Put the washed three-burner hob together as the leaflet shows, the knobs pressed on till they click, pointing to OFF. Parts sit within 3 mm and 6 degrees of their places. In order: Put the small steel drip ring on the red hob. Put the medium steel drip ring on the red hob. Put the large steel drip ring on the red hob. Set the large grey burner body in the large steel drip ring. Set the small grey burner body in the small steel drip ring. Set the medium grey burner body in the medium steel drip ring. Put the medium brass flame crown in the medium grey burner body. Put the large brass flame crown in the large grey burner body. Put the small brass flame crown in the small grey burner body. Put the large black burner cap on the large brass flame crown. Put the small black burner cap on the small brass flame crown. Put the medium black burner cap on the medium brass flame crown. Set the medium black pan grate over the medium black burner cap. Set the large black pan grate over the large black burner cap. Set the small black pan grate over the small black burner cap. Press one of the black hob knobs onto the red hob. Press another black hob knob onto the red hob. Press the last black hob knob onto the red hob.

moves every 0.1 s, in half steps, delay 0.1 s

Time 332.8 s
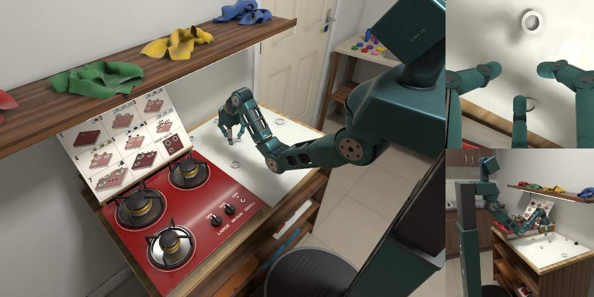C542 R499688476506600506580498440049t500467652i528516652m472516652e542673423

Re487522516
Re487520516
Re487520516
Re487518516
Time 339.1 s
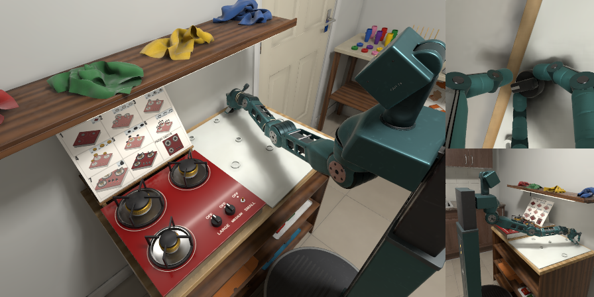C542 R498700554469576557537564433028t500485648i524514652m479512652e549665448

R499498498
R499484498
R499468498500498500500
R496452498502496499500
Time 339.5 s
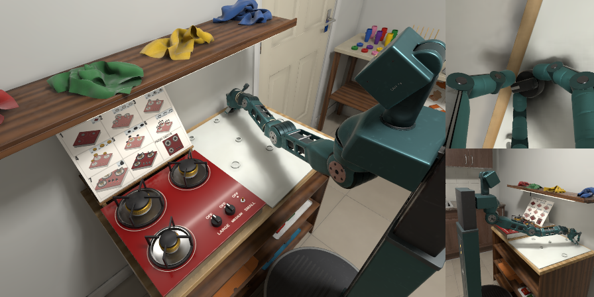C542 R498698553469576557537565433028t500485648i524514652m479512652e548665448

R495438494502494499500
R490422485502490496500
R488412476503484495500
R483408467505478493500
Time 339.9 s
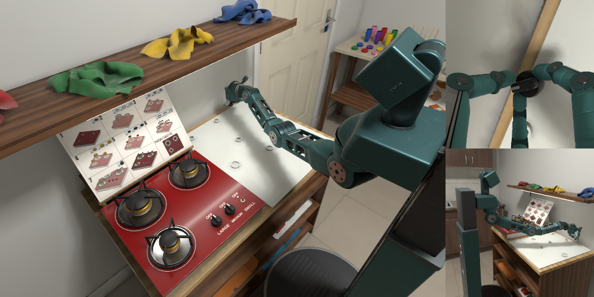C542 R497685551468576556542564436028t500485648i524514652m479512652e548665448

R485408460508474491500
R486412455511472491500
R488416451512470490500
R489424446514470489500
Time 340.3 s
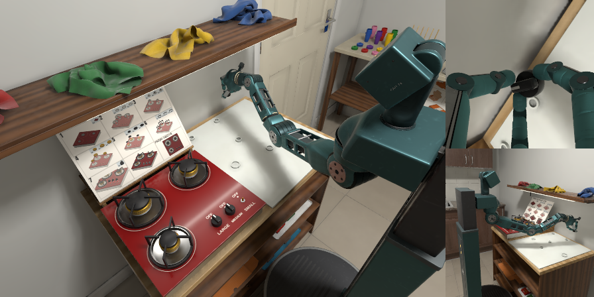C542 R493664541462575554558565452028t500485648i524514652m479512652e548664449

R491428445515472487500
R495436444515472487500
R497440446517472489500
R501448445518474487500
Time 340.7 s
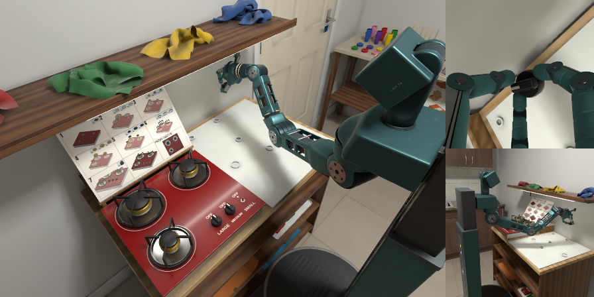C542 R492650530457572555572564473028t500485648i524514652m479512652e548664449

R502458446518474487500
R500474450515478487500
R502490459514482489500
R501508470509486492500
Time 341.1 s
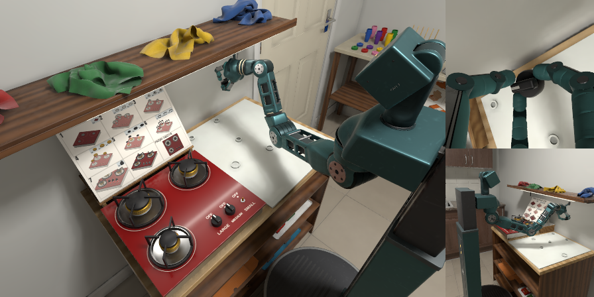C542 R492644521455569557580560490028t500485648i524514652m479512652e549666448

R503520482506490495500
R501518492
hold
hold
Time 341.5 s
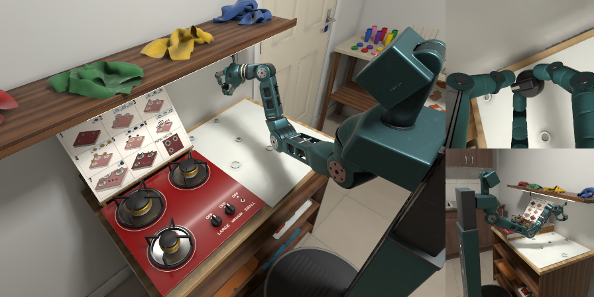C542 R492647517454568557582558497028t500485648i524514652m479512652e549669447

hold
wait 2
Re500500497
Re502500496
Re503498495
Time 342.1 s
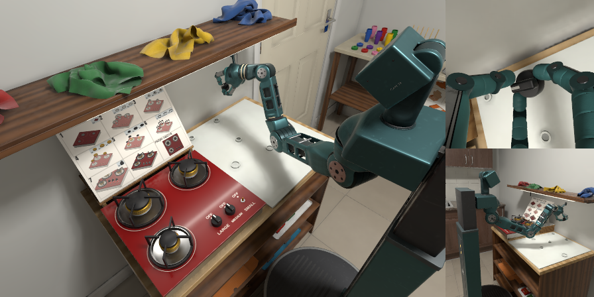C542 R492647517454568557582558497028t500485648i524514652m479512652e549669446

R500502500e502498493
Re504496492
Re504496492
Re504494492
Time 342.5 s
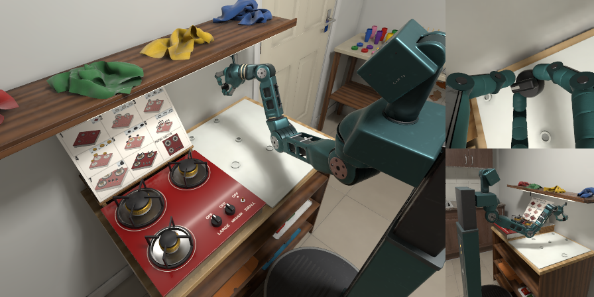C542 R492647517454568557582558497028t500485648i524514652m479512652e550668445

Re505494491
Re504492489
Re505492488
Re507490486
